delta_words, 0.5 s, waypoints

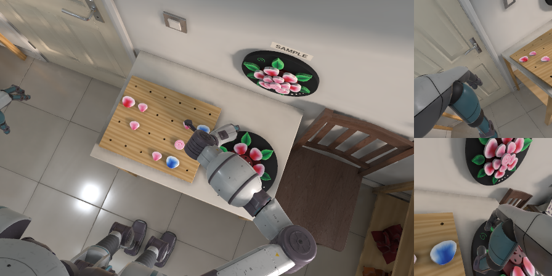R 69 1345 314, -2 100 3, 91 0 42, 28, tips 24 24 133, 25 92 135, 9 54 92. L -702 1176 371, 0 100 1, -36 1 -93, 119, tips 22 14 152, 30 -130 154, 6 -130 154. Base. Camera 1412, 0 97 23, 100 0 0

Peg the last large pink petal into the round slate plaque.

R left 192 down 1 away 82 tipnear 1 ccw 9 close 1i500500500m500500500 L right 0 tipaway 0 B500500500
